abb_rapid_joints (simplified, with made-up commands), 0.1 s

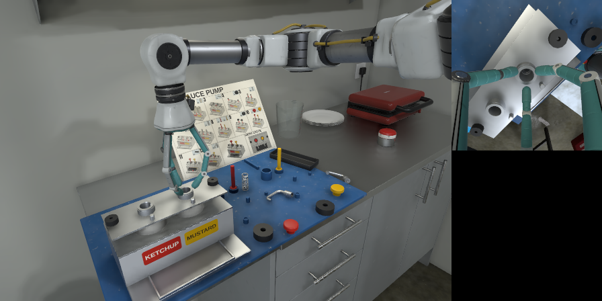R joints 68 69 -65 95 -96 96 73, 488 -372 165, -2 3 -100, -66 75 3, 31, tips 0 -22 199, 20 10 199, -19 11 199. Torso joints 498. Base. Camera 381 203 525, 1 -90 -43, -100 2 -6
MoveAbsJ [68.5,68.6,-65.0,94.9,-95.8,95.5,72.9], v10, fine, tool0;
g_MoveTo 31.2;
Set_thumb [0.0,-22.2,198.9];
Set_index [19.6,10.2,198.8];
Set_middle [-18.9,10.6,199.2];
Set_torso [498.1];
Set_base [0.0,0.0,0.0];

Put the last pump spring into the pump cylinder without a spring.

g_MoveTo 35.0;
Set_thumb [0.0,-23.8,198.9];
Set_index [20.8,11.3,198.8];
Set_middle [-21.0,11.7,199.2];
